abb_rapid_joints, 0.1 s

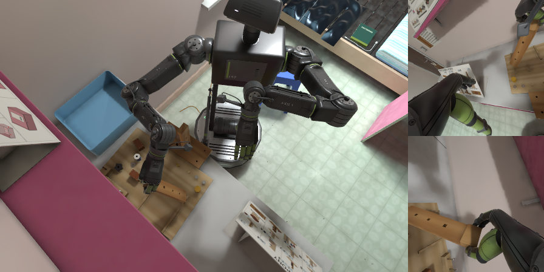R joints 75 47 -54 98 37 -89 20, 602 -328 295, 18 -42 -89, 98 13 14, 44, tips 16 17 124, 24 75 126, 6 75 125, -10 43 56, -22 42 51. L joints 112 19 -81 110 78 -98 89, 427 -7 352, 0 0 -100, -100 0 0, 96, tips 15 12 123, 21 -106 124, 4 -106 125, -13 -107 122, -28 -104 102. Torso joints 405. Base. Camera 764 -105 1261, -36 -4 -93, -12 99 1
T_ROB_R: MoveAbsJ [75.3,47.3,-54.0,97.8,37.3,-88.8,20.4], vmax, fine, tool0;
T_ROB_R: g_MoveTo 43.5;
T_ROB_R: Set_thumb [16.1,16.5,124.3];
T_ROB_R: Set_index [24.1,75.1,125.6];
T_ROB_R: Set_middle [5.7,74.9,125.1];
T_ROB_R: Set_ring [-10.0,43.3,55.7];
T_ROB_R: Set_little [-21.9,42.0,50.8];
T_ROB_L: MoveAbsJ [112.2,19.0,-81.1,109.9,78.1,-98.4,89.0], vmax, fine, tool0;
T_ROB_L: g_MoveTo 96.0;
T_ROB_L: Set_thumb [15.1,12.0,123.1];
T_ROB_L: Set_index [21.1,-105.7,124.2];
T_ROB_L: Set_middle [4.0,-106.2,125.3];
T_ROB_L: Set_ring [-12.5,-106.9,121.6];
T_ROB_L: Set_little [-28.1,-104.4,102.2];
Set_torso [405.5];
Set_base [0.0,0.0,0.0];

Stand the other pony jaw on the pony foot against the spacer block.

T_ROB_R: MoveAbsJ [75.5,46.9,-54.1,97.9,37.2,-89.1,20.5], vmax, fine, tool0;
T_ROB_R: g_MoveTo 28.8;
T_ROB_R: Set_thumb [20.1,56.4,110.4];
T_ROB_R: Set_index [21.9,53.5,120.2];
T_ROB_R: Set_middle [6.0,55.5,118.1];
T_ROB_R: Set_ring [-10.3,42.7,55.7];
T_ROB_R: Set_little [-21.2,41.2,50.7];
T_ROB_L: MoveAbsJ [112.1,19.6,-81.0,110.3,78.1,-98.3,88.9], vmax, fine, tool0;
Set_base [1.8,27.4,-2.4];
